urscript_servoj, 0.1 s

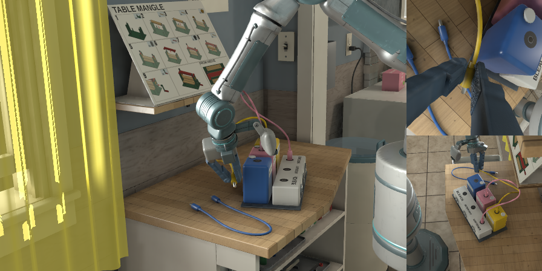R joints -34 45 103 -37 51 -62, 509 185 103, 10 -51 -86, -82 -53 21, 12. Torso joints 254. Base. Camera -259 1395 596, 57 -78 -25, -82 -58 -4
servoj([-0.6005, 0.7927, 1.7975, -0.6534, 0.8952, -1.0882])
rq_move(221)
set_torso([0.254])
set_base([0.000, 0.000, 0.0000])

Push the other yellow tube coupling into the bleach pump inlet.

servoj([-0.7095, 0.7157, 1.9792, -0.9167, 0.9616, -0.7724])
rq_move(255)
set_base([0.000, 0.000, -0.0001])
